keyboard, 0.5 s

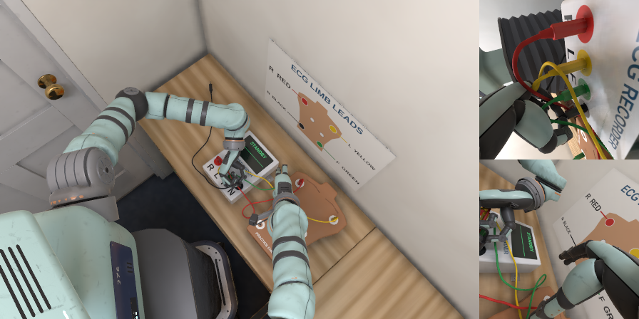R 80 903 245, 2 98 17, 10 -17 98, 81, tips 13 -10 103, 18 89 104, 3 90 105. L -32 969 268, 51 59 -63, 77 0 63, 0, tips 15 -31 90, 17 -45 93, 6 -38 53. Base. Camera 1056, -3 94 34, 100 3 0

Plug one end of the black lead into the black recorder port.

L> a1 r5 thumb 0 2 1 index -1 -2 2 middle 0 1 2
